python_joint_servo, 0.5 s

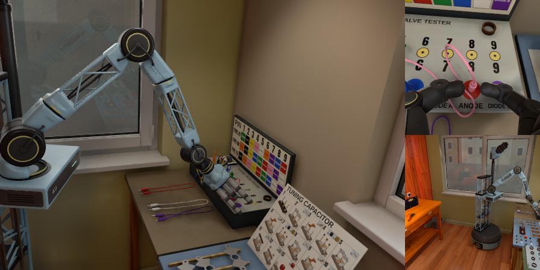R joints -25 45 -11 113 -15 -21 106, 821 222 866, 66 20 -72, 33 -94 4, 23, tips 0 -24 158, 30 125 157, 0 22 160, -30 124 157. Torso joints 501. Base. Camera 608 -1118 1631, 4 93 -35, 100 -2 8
arm.servo_j([-0.436, 0.777, -0.193, 1.965, -0.267, -0.374, 1.859])
arm.gripper.move(0.023)
arm.move_thumb(0.000, -0.024, 0.158)
arm.move_index(0.030, 0.125, 0.157)
arm.move_middle(0.000, 0.022, 0.160)
arm.move_ring(-0.030, 0.124, 0.157)
torso.move(0.501)
base.move(0.000, 0.000, 0.000)

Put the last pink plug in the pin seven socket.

arm.servo_j([-0.349, 0.793, -0.043, 1.679, -0.238, 0.366, 1.963])
arm.move_middle(0.000, 0.023, 0.160)
arm.move_ring(-0.030, 0.124, 0.158)
